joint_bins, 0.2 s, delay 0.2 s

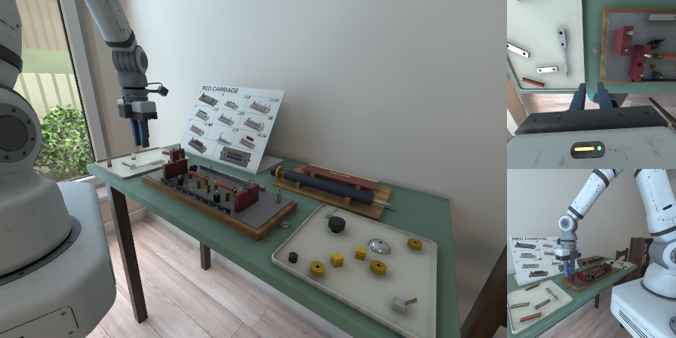R joints -54 18 124 0 38 31, 304 336 112, -1 0 -100, 39 -92 0, 22. Torso joints 467. Base. Camera 179 -402 307, 55 75 -37, 81 -58 4

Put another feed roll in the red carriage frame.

113 138 114 127 132 102 50 128 128 128 128
